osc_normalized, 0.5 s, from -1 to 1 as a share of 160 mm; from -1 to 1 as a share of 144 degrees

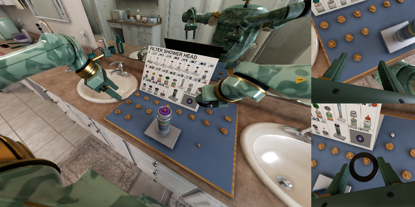R 536 -22 195, 55 24 -80, 40 -92 0, 57. L 409 333 207, 35 -32 -88, -66 -75 1, 64. Base. Camera 157 34 493, 64 29 -71, 42 -91 0

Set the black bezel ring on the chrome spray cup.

[-0.506, 0.489, 0.149, 0.003, -0.001, 0.045, 0.06, 0.000, 0.000, 0.000, 0.000, 0.000, 0.000, -0.16, 0.000, 0.000, 0.000]
